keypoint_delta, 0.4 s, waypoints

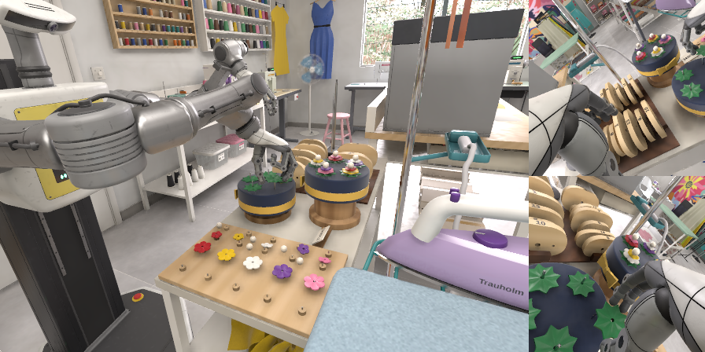R 10 304 722, -1 100 0, 97 1 23, 46, tips 13 18 134, 26 81 135, 7 80 135, -11 47 60. L -40 183 1060, 0 100 0, -93 0 37, 104, tips 9 10 133, 25 -112 135, 6 -113 135, -11 -113 131. Base. Camera 452, -2 38 92, 100 5 0

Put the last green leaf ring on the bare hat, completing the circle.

R502506522514500500484499498t500513499i498493499m500495499r500499500 L500500499500500501500499501 B500500500
